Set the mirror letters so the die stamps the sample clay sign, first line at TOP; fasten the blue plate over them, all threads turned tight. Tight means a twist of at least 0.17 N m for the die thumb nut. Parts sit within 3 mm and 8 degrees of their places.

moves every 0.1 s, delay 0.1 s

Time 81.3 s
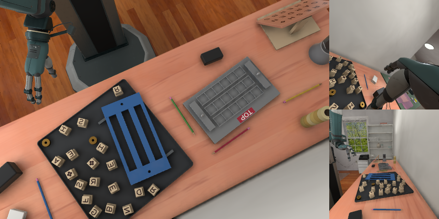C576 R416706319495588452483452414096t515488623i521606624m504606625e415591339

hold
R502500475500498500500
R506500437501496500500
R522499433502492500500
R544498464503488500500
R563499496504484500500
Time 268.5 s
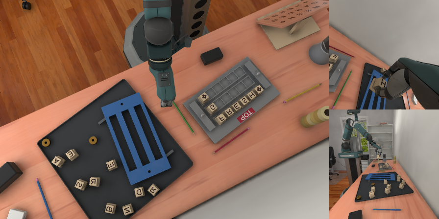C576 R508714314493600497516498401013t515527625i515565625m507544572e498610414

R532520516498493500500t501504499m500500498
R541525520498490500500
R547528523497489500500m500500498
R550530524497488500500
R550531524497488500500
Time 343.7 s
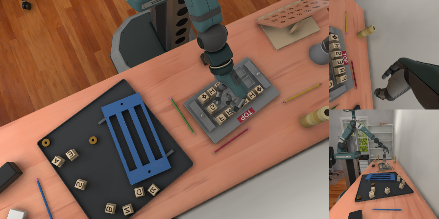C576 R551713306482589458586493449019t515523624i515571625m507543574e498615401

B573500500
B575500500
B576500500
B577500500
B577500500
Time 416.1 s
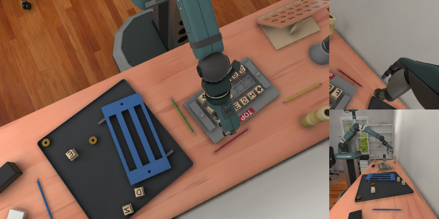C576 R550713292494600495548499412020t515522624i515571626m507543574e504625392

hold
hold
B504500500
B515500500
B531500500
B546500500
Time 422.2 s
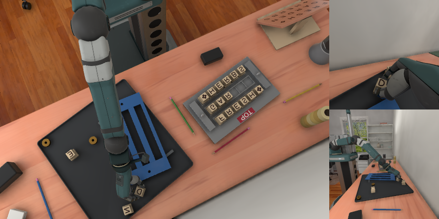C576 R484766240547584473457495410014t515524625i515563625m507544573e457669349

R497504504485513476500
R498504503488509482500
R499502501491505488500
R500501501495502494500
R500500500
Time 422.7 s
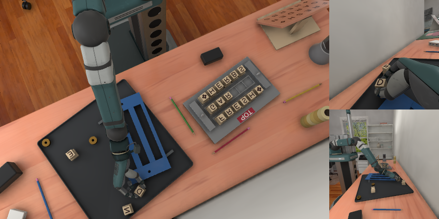C576 R483766241564554446438497422014t515524625i515563625m507544573e457674349

hold
hold
hold
Rt500501500i500499500
Rt500499500i500501500
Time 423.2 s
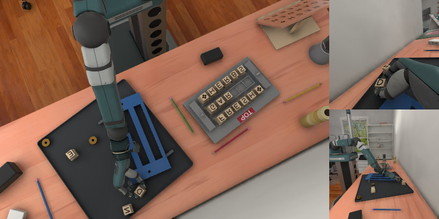C576 R483766241565552445437496422014t515524625i515563625m507544573e457675348

Rt500497500i500504500
Rt500494500i500506500
Rt500490500i500514500m500500501
Rt500494500
Ri500508500
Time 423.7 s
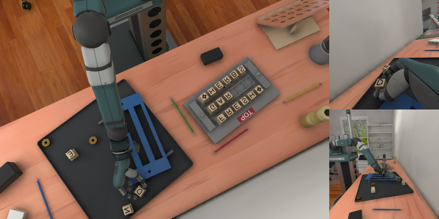C576 R483766241565552445437496422026t515517625i515573626m507543573e457675348

hold
hold
R500499500
R500493500
R500486500501499502500
R501484499506496508500
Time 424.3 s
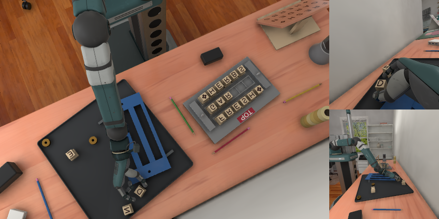C576 R483765241565552445437496422030t515515625i515578626m507543574e457674349

R501485498511493516500
R502489496516487525500
R503492496518481530500
R504494496516476533500
R504495496513472532500
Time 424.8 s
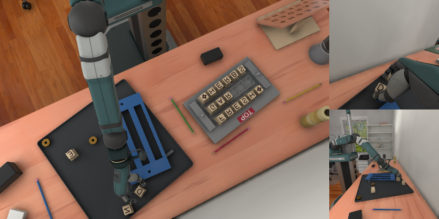C576 R484760240548583473457495410030t515515625i515578626m507543574e457665350

R504497497509469532500
R505498499505467530500
R505499500500465529500
R505500501497464529500
R505501502493464528500
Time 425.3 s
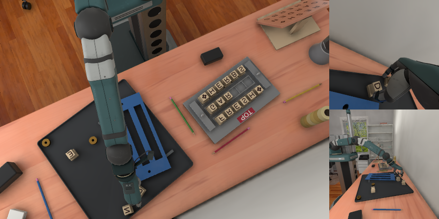C576 R484760240503600495515495401030t515515625i515578626m507543574e459671349

R505501503489465527500
R504501504485466526500
R503502505482468526500
R502503506480473523500
R501503505479479520500
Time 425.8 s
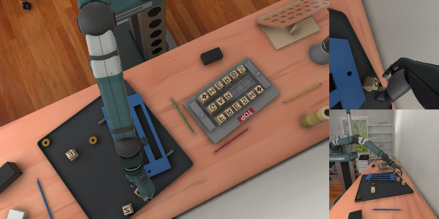C576 R485760240468587463570495429030t515515625i515578626m507543574e462667351

R500502504483485515500
R500502503489491510500
R500501501494496505500
hold
hold
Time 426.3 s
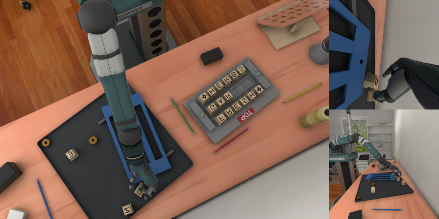C576 R485760241462569439583496445030t515515625i515578626m507543574e463664351

hold
R501504504500500500500t500508500i500495500
R502509506499499500500
R502513505i500495500
R501513503t500506500i500494500
R500508501t500505500i500494500
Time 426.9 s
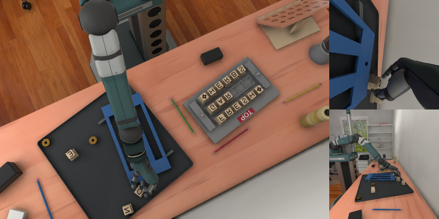C576 R485763243462569438584496445021t515522625i515573626m507543574e464665351

Rt500505500i500494500
R500500500t500506500i500494500
Rt500506500i500494500
Rt500502499i500498499
R500500500501500500500t500501499m499500499
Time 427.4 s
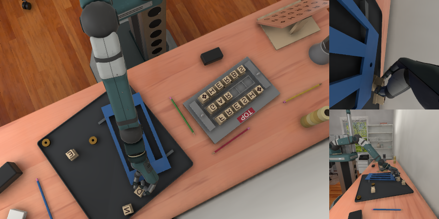C576 R485765243463569438584496445012t515528625i515566626m507543574e464667351

R500499500504502498500
R500499499507505495500
R499498497512510490500
R499498496517514486500
R499497496519519482500
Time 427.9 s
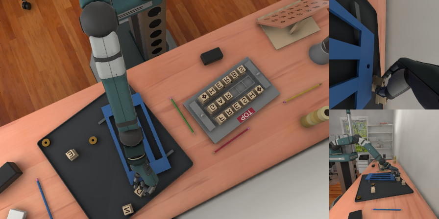C576 R485766242464577447579496439012t515528625i515566625m506544573e464667351

R498498496519523480500
R497498496517526478500
R497499497514528478500
R497499497511529478500
R496499498508530477500
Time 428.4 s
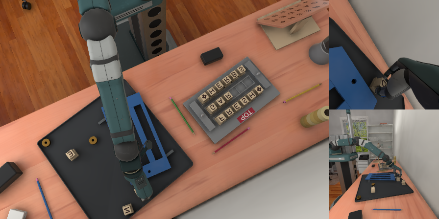C576 R485765242482597486547496412012t515528625i515566625m506544573e462673349

R496500499505530477500
R495500500503530476500
R495501501500530476500
R495501501498529475500
R496501503495527474500
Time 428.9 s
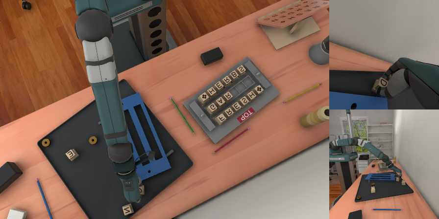C576 R484765242519598495494496400012t515528625i515566625m506544573e459672349

R496502503492526474500
R496503504489523473500
R496504504487521473500
R497504504485517474500
R498504504485513477500
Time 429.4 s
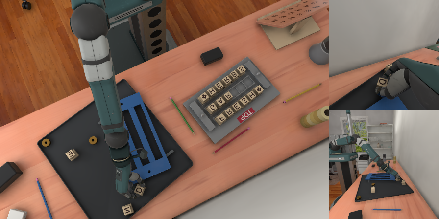C576 R484766242554577466450496413012t515528625i515566625m506544573e458668349

R499503503488509482500
R499502502492505488500
R499501501495502494500
hold
hold
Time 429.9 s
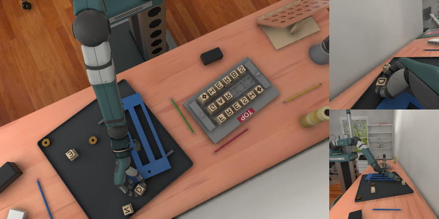C576 R484766243565552445437497422012t515528625i515566625m506544573e457673349

hold
Rt500501500i500499500
Rt499500500i500500501
Rt500498500i500502500
Rt500496500i500504500
Rt501488500i500511500
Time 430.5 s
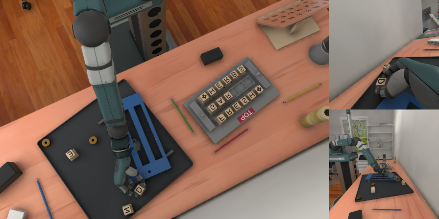C576 R484766243565552445437497422013t515527625i515567626m506544573e457673349

R500500500500500500500t500490500m500500501
hold
hold
R500499500
hold
R500496500
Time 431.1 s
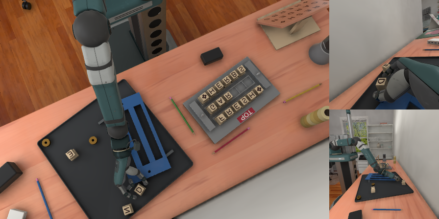C576 R484766243565552445437497422030t515516625i515578626m506544574e457673349

R500489500
R500484499503498505500
R501485499509495512500
R502488497514490521500
R503490496517484528500
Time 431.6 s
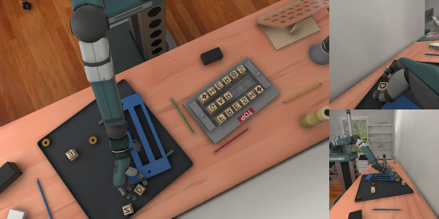C576 R484762242563560450440496420030t515516625i515578626m506544574e457667350

R504492495517478532500
R504495496515474533500
R504497497511471532500
R504498498507468531500
R505499499502466530500
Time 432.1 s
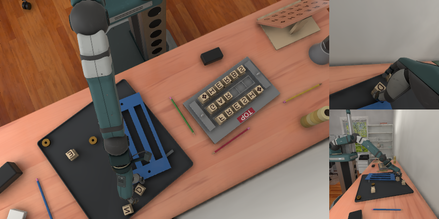C576 R484760242532594488477495403030t515516625i515578626m506544574e458665350

R506500500499464529500
R505500501495464528500
R504500503491465527500
R504500504487465527500
R504502505483467526500
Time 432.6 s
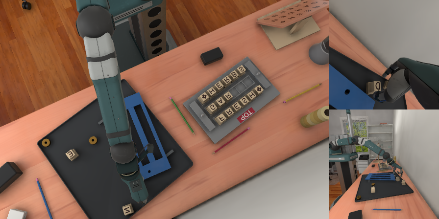C576 R485760242486598489540495409030t515516625i515578626m506544574e461669350

R503502505480470525500
R501503506479476522500
R501502505481482517500
R501503503486488512500
R500501501491493507500
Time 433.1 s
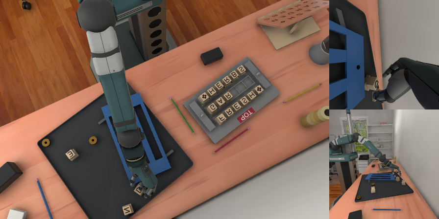C576 R485760243464577447579495439030t515516625i515578626m506544574e463663352

hold
R500499501499499501500
R500500500
hold
hold
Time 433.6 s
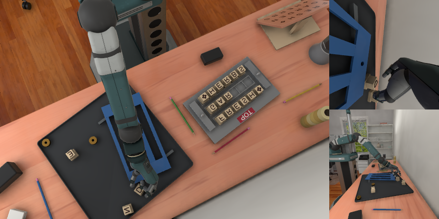C576 R485760243462570439583496445030t515516625i515578626m506544574e464662352

R499504503502501498500t500507500i499494500
R499509506503502497500
R499513505i500493500
R499513503501501499500t500505500i500493500
R500508501t500505500i500492500
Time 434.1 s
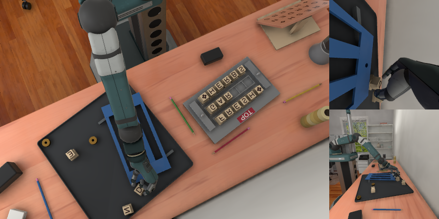C576 R485763244463572441582496443021t515522625i515573626m506543574e464664352

R500503500t500505500i500492500
Rt500505499i500492499
Rt500506499
Rt500502499i500497499
Rm500500499
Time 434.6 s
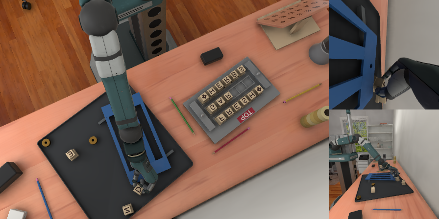C576 R485766244463573442582496443012t515527625i515564626m506543574e464665351

R500499500503502498500
R500499499507505495500
R499499498512510490500
R499499497515514487500
R498498496517519483500
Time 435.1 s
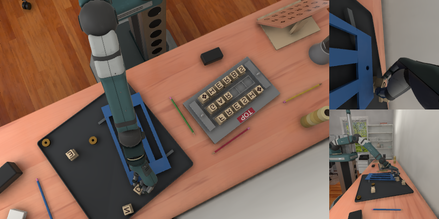C576 R485766244465582454576496435013t515526624i515564626m506544573e463666351

R498498496517523481500
R497499496516526479500
R497499497513527479500
R497500498510526480500
R497500499507523483500
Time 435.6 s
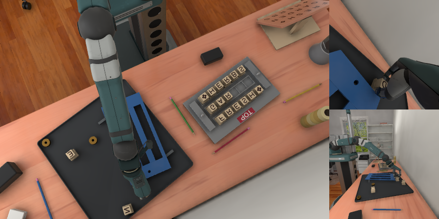C576 R485766244486598490540496409013t514526624i515564626m506544573e461671350

R498500499504518487500
R498500499502512491500
hold
R499499500500502499500
R500492500
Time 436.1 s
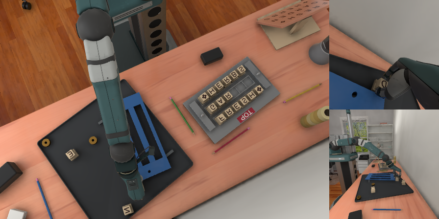C576 R484766243502600497518497402013t514526624i515564626m506544573e460672349

R500483500
R500470501
R501461503
R505455509500498501500
R511455517500496501500
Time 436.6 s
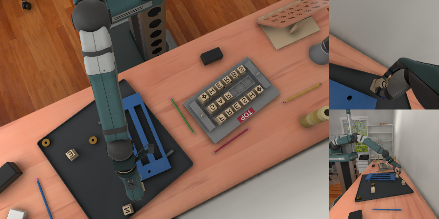C576 R485753244502600497518496402013t515526624i515564626m506544573e460664351

R517453527500494502500
R521452534501492503500
R524450539501491503500
R526452541501490503500
R525456539501490503500
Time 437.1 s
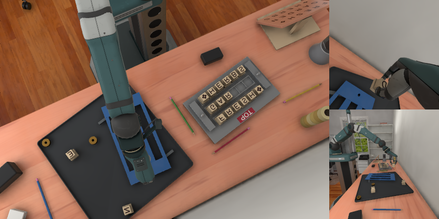C576 R494729260498600496530497405013t515526624i515564626m506544573e462639362

R523462535501491503500
R518471527501493502500
R513480518500495501500
R507490509
hold
